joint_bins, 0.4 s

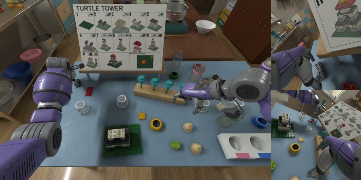R joints 46 68 -35 125 70 -55 -7, 412 -198 887, 0 0 -100, 63 77 0, 50, tips 16 2 124, 15 91 126, 6 43 74, -10 40 66. L joints 59 13 3 66 -4 -65 23, 639 350 792, 0 0 -100, -87 -48 0, 34, tips 15 -13 112, 15 -81 113, 7 -44 74, -10 -40 66. Torso joints 437. Base. Head 0 52. Camera 159 0 1313, 61 0 -79, 0 -100 0

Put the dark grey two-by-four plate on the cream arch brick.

128 128 128 128 128 128 128 134 128 128 128 128 128 128 128 128 128 128 128 128 128 128 128 126 128 130 128 98 128 128 128 128 128 128 128 128 128 128 128 128 128 128 128 128 128 128
